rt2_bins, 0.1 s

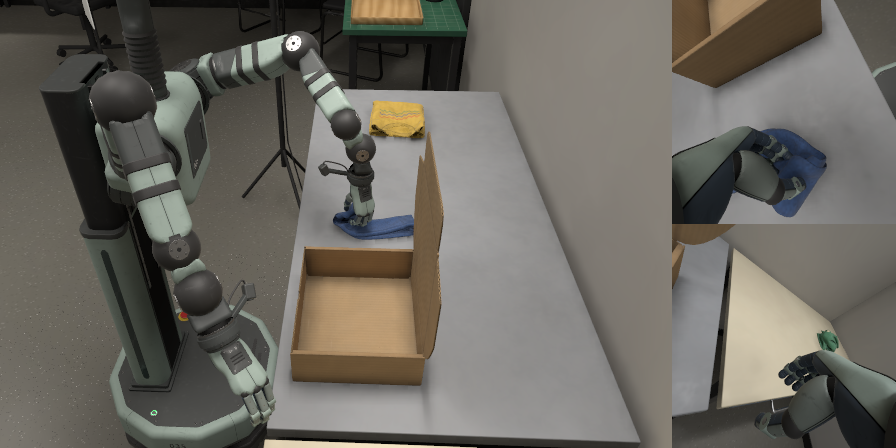R 336 -582 921, 0 1 -100, 69 -72 0, 50, tips 13 8 104, 17 70 105, 3 71 105, -11 71 102. L 478 39 815, -31 48 -82, -45 68 57, 23, tips 13 -22 105, 17 -57 105, 3 -58 105, -11 -57 102. Base. Camera 488 -1108 1702, -3 78 -63, 100 4 0

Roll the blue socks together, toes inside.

0 128 128 128 128 128 128 98 128 128 128 128 128 128 128 128 128 128 128 128 129 127 129 118 119 128 174 128 128 128 128 128 128 128 127 128 128 128 128 128 128 128
